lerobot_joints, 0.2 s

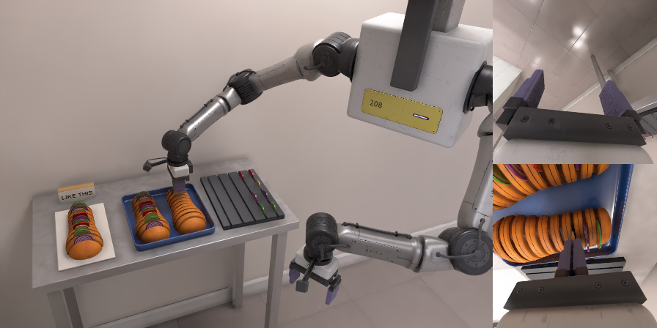R joints -12 61 -5 84 62 -70 26, 334 -603 76, 0 0 -100, -48 -88 0, 2. L joints 36 10 -62 87 36 -97 60, 450 -3 106, 0 0 -100, 0 -100 0, 94. Torso joints 561. Camera 1164 311 917, -68 -51 -52, -62 78 4
{"right_j1.pos": -11.6, "right_j2.pos": 60.9, "right_j3.pos": -5.5, "right_j4.pos": 83.6, "right_j5.pos": 62.0, "right_j6.pos": -70.5, "right_j7.pos": 25.8, "right_grip.pos": 2, "left_j1.pos": 35.8, "left_j2.pos": 9.6, "left_j3.pos": -61.6, "left_j4.pos": 87.4, "left_j5.pos": 35.7, "left_j6.pos": -97.1, "left_j7.pos": 59.9, "left_grip.pos": 100, "t1.pos": 561.0}

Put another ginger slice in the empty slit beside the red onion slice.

{"right_j1.pos": -10.5, "right_j2.pos": 59.8, "right_j3.pos": -6.5, "right_j4.pos": 82.0, "right_j5.pos": 61.3, "right_j6.pos": -69.8, "right_j7.pos": 24.9, "right_grip.pos": 13, "left_j1.pos": 35.8, "left_j2.pos": 9.6, "left_j3.pos": -61.6, "left_j4.pos": 87.4, "left_j5.pos": 35.7, "left_j6.pos": -97.1, "left_j7.pos": 59.9, "left_grip.pos": 100, "t1.pos": 561.1}
